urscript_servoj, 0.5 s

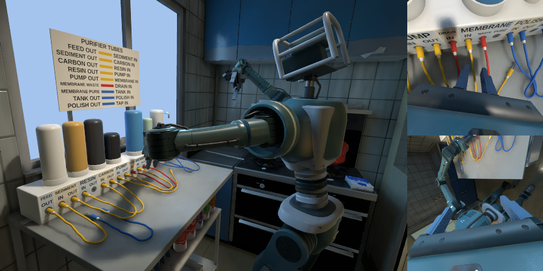R joints 104 25 -58 64 -48 107 -145, 451 -70 437, -32 65 -69, 35 -60 -72, 110. L joints 77 70 -84 102 65 -60 40, 541 369 76, 51 1 -86, 2 -100 0, 26. Torso joints 460. Base. Camera -293 778 431, 74 -64 -22, -65 -76 4
servoj([1.8070, 0.4331, -1.0150, 1.1185, -0.8401, 1.8668, -2.5234]) # right
rq_move(0) # right
servoj([1.3375, 1.2134, -1.4743, 1.7867, 1.1317, -1.0391, 0.6986]) # left
rq_move(195) # left
set_torso([0.460])
set_base([0.000, 0.000, 0.0000])

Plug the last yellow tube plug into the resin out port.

servoj([1.8119, 0.4290, -1.0148, 1.1122, -0.8392, 1.8694, -2.5221]) # right
servoj([1.3436, 1.0720, -1.5124, 1.8369, 1.1642, -0.9796, 0.5415]) # left
set_torso([0.459])
set_base([0.000, 0.000, -0.0002])
